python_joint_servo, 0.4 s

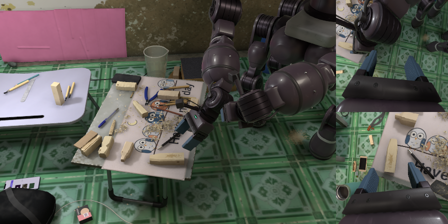R joints 63 14 -27 56 -29 -59 -90, 744 -148 359, 55 -37 -75, -56 -83 0, 72. L joints 72 8 -7 62 48 -101 73, 676 -5 496, -47 -50 -73, -74 67 2, 69. Torso joints 35. Camera 1402 362 1169, -57 -51 -64, -65 76 -2
right.servo_j([1.105, 0.241, -0.475, 0.975, -0.505, -1.024, -1.579])
right.gripper.move(0.072)
left.servo_j([1.259, 0.148, -0.121, 1.086, 0.832, -1.771, 1.282])
left.gripper.move(0.069)
torso.move(0.035)

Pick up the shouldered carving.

right.servo_j([1.150, 0.297, -0.491, 1.087, -0.493, -1.082, -1.580])
left.servo_j([1.296, 0.150, -0.085, 1.195, 0.795, -1.821, 1.308])
torso.move(0.007)
